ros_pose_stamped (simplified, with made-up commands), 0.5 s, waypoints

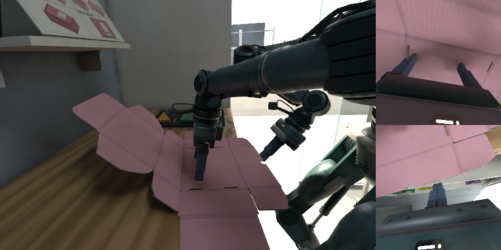R 315 68 -9, 64 4 -77, 7 -100 0, 0. L 503 187 27, 17 1 -99, 10 -99 1, 100. Base. Camera 453 685 303, 14 -94 -32, -99 -13 -5
right_pose: {position: {x: 0.3145, y: 0.0678, z: -0.0088}, orientation: {x: -0.940, y: -0.031, z: -0.340, w: 0.009}}
right_gripper: {position: 0.0000}
left_pose: {position: {x: 0.5028, y: 0.1867, z: 0.0265}, orientation: {x: -0.995, y: -0.051, z: -0.084, w: 0.002}}
left_gripper: {position: 0.1000}
base: {forward: 0.0000, left: 0.0000, turn_left: 0.000}

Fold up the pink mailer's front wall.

right_pose: {position: {x: 0.3370, y: 0.0688, z: 0.0194}, orientation: {x: -0.948, y: -0.072, z: -0.303, w: 0.068}}
right_gripper: {position: 0.0050}
left_pose: {position: {x: 0.5028, y: 0.1981, z: 0.0065}, orientation: {x: -0.995, y: -0.058, z: -0.083, w: 0.004}}
base: {forward: -0.0001, left: 0.0001, turn_left: 0.001}
